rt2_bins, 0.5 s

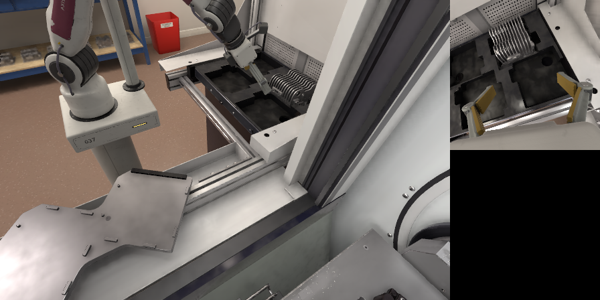R 300 536 142, 3 57 -82, 99 -16 -7, 144. Camera 865 50 556, -57 37 -73, 51 86 3

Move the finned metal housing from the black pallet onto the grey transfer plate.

0 120 210 119 142 117 146 0
